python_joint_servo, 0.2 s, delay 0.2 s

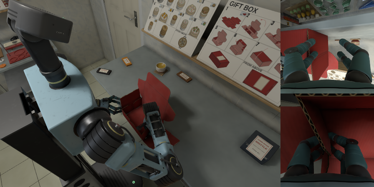R joints 31 34 -69 108 40 -88 -22, 346 -97 816, 0 0 -100, 4 100 0, 0, tips 18 -6 130, 19 9 130, -19 6 130, -19 -8 130. L joints -34 58 -45 124 -78 -37 15, 294 160 853, 83 -35 -44, 39 92 0, 55, tips 19 36 131, 19 -36 131, -19 -33 131, -19 35 131. Torso joints 781. Base. Camera 45 -478 1703, 36 56 -75, 80 -60 -6
right.servo_j([0.536, 0.591, -1.200, 1.885, 0.706, -1.540, -0.389])
right.gripper.move(0.000)
right.move_thumb(0.018, -0.006, 0.130)
right.move_index(0.019, 0.009, 0.130)
right.move_middle(-0.019, 0.006, 0.130)
right.move_ring(-0.019, -0.008, 0.130)
left.servo_j([-0.585, 1.018, -0.779, 2.163, -1.360, -0.639, 0.270])
left.gripper.move(0.055)
left.move_thumb(0.019, 0.036, 0.131)
left.move_index(0.019, -0.036, 0.131)
left.move_middle(-0.019, -0.033, 0.131)
left.move_ring(-0.019, 0.035, 0.131)
torso.move(0.781)
base.move(0.000, 0.000, 0.000)

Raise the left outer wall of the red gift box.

right.servo_j([0.529, 0.586, -1.209, 1.865, 0.697, -1.523, -0.394])
right.move_thumb(0.018, 0.002, 0.127)
right.move_index(0.019, -0.004, 0.125)
right.move_middle(-0.019, -0.005, 0.125)
right.move_ring(-0.019, 0.004, 0.125)
left.servo_j([-0.617, 0.991, -0.772, 2.121, -1.440, -0.713, 0.363])
left.move_middle(-0.019, -0.038, 0.131)
